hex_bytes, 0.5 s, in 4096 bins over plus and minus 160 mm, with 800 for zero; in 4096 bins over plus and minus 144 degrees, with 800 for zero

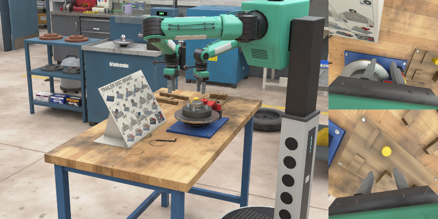R 215 713 2593, 1 100 -1, -39 1 92, 50. L 42 641 2351, 0 100 1, 41 -1 91, 37. Base. Camera 806, 0 30 95, 100 0 0

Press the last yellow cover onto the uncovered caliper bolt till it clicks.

9B98C99AA7FB7FF8178C78337CA800800800800AA7800800800
